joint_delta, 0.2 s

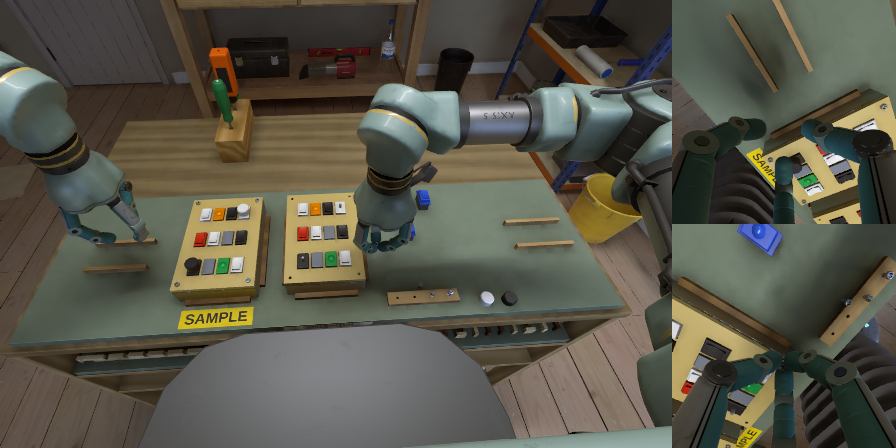R joints 87 30 -91 119 -128 109 51, 410 -98 118, 0 0 -100, -100 -6 0, 4, tips 0 -11 147, 8 4 147, -9 5 147. L joints 97 61 -98 112 -121 105 17, 446 325 148, 0 0 -100, 100 -1 0, 37, tips 0 27 146, 23 -14 147, -23 -14 147. Torso joints 327. Base. Head -4 52. Camera 100 -4 579, 61 -4 -79, -7 -100 0

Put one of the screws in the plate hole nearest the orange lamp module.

R515406488342523482400496t500508496i492495495m509493494 L500501500501500500500499t500500500i499500500m500500500 B500500500
